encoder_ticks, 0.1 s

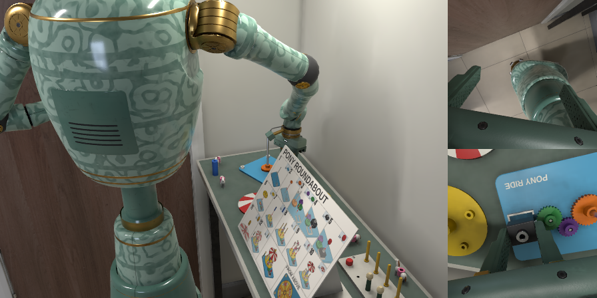R joints 52 43 -98 56 104 -57 68, 402 -387 63, -7 5 -100, 62 78 0, 35. L joints -11 37 -37 130 46 -106 -104, 236 198 177, 21 -3 -98, -12 -99 0, 110. Torso joints 553. Base. Camera -1016 -500 866, 86 21 -46, 22 -98 -4
2635,2538,936,2687,3226,1403,2819,35,1923,2470,1630,3530,2569,847,862,110,553,0,0,2048

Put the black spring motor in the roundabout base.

2613,2512,947,2633,3235,1419,2794,23,1923,2470,1630,3530,2569,847,862,110,553,0,0,2048
